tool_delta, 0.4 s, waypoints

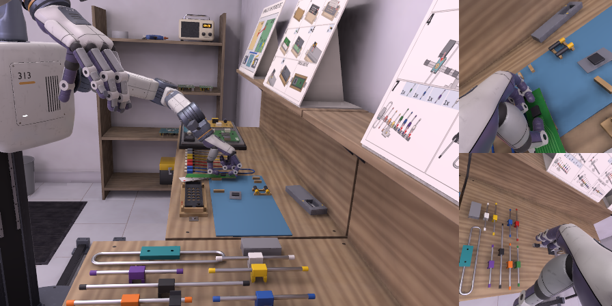R -211 95 589, 0 100 0, 93 0 -38, 96, tips 15 -12 123, 21 106 124, 4 106 125, -13 107 122, -28 104 102. L 1 417 1137, 5 98 -18, -100 6 3, 16, tips 17 -25 106, 17 -68 108, 6 -43 75, -10 -40 67, -22 -39 60. Base. Camera 1210, 1 28 96, 100 -5 0

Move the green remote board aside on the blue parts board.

R500500500 L499500504499499500495t501495500i501505500m500501500r500499500l501499499 B500500500
